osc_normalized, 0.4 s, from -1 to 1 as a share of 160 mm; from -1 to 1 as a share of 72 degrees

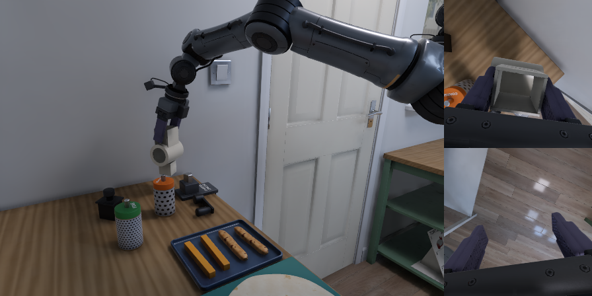R 319 38 322, -3 16 -99, 83 -55 -11, 94. L 462 779 184, 16 28 -95, 85 -53 -2, 62. Base. Camera -435 717 420, 95 -12 -30, -12 -99 1

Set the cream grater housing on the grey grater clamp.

[0.000, 0.000, 0.000, 0.000, 0.000, 0.000, -1.00, -0.062, -0.107, 0.208, -0.044, 0.086, -0.419, -0.11, 0.000, 0.000, 0.000]
